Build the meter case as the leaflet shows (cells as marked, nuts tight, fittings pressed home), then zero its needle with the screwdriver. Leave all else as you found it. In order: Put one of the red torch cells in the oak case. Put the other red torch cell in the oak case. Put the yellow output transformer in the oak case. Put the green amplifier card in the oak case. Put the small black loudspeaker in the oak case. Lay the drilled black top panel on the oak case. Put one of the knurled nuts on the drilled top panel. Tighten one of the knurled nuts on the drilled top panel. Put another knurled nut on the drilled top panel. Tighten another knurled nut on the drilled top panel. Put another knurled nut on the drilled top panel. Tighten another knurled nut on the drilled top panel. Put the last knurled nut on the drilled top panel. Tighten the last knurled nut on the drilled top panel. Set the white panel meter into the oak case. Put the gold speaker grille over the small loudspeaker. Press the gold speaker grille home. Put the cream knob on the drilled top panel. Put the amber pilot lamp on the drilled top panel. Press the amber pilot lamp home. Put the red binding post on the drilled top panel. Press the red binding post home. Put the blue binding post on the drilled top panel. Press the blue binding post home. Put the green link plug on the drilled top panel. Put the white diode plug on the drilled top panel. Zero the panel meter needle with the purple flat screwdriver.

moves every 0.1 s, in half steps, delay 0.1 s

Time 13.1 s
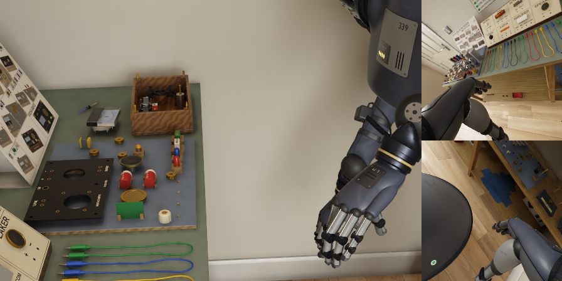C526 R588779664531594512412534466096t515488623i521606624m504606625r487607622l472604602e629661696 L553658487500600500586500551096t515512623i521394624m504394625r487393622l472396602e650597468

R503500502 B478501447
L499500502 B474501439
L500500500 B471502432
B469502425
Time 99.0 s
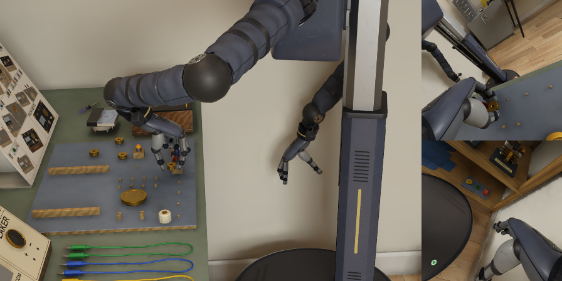C526 R569779758533594496407534513096t515488623i521606624m504606625r487607622l472604602e622661765 L472691629500600500405500470016t515468624i524438625m506436625r490460561l479461554e498618571

L506460538500472500500r500499497
L505474539500464500500l500499498
L506482545500462500500
L506488551500462500500r500499498
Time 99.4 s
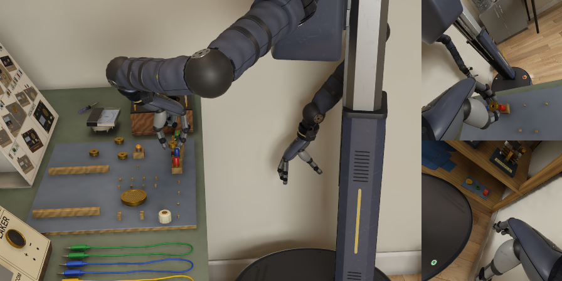C526 R569779758533594496407534513096t515488623i521606624m504606625r487607622l472604602e622661765 L473683636500600499411499454017t515468624i524437625m507436625r490459558l479461552e498617570

L508492555501464498500
L507494556503464500500t502484495i499507498l500499500
L507494556502462501500t502485496r499499499e495496504
L507494556500462500500t502483495i498508498m499509497l500499500
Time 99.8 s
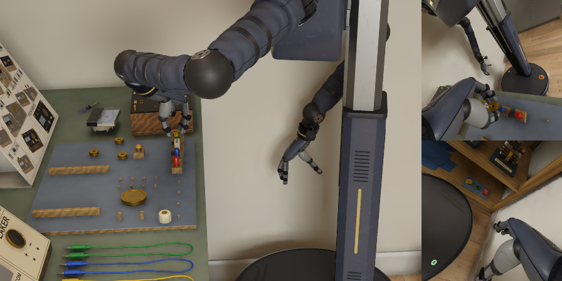C526 R569779758533594496407534513096t515488623i521606624m504606625r487607622l472604602e622661765 L475681647500600499428500431017t515468624i524437625m507436625r490458556l479460551e498617571

L507494556500462500500t502481494m499510496
L509494557502462501500t503479493i498509497m499511496
L509494557502462501500
L508494555502462501500i499510497
